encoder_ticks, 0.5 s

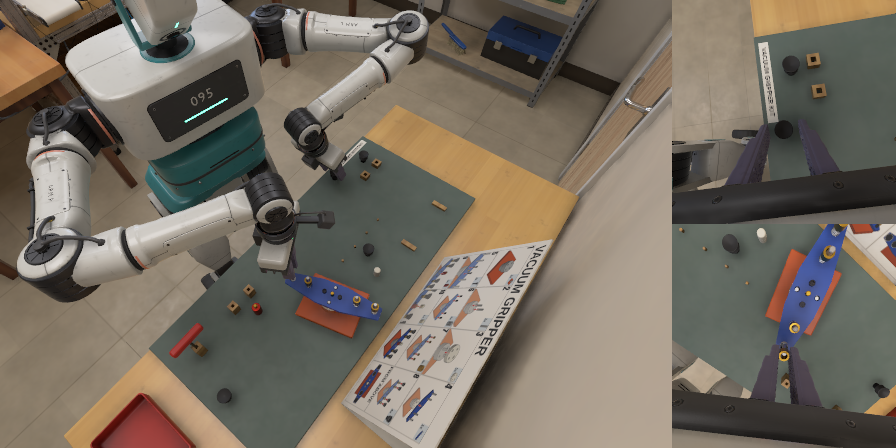R joints 97 21 -90 93 -83 92 32, 456 -56 133, 0 0 -100, 64 -77 0, 15. L joints 96 40 -109 136 -92 97 16, 269 231 48, -6 37 -93, 99 17 0, 44. Torso joints 338. Base. Camera 774 -196 863, -39 33 -86, 67 74 -2
3152,2290,1023,3108,1099,3095,2411,15,3145,2502,804,3599,1006,3155,2229,44,338,0,0,2048

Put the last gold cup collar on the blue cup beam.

3140,2291,1015,3111,1087,3083,2412,0,3126,2500,795,3594,982,3149,2230,44,338,0,0,2048
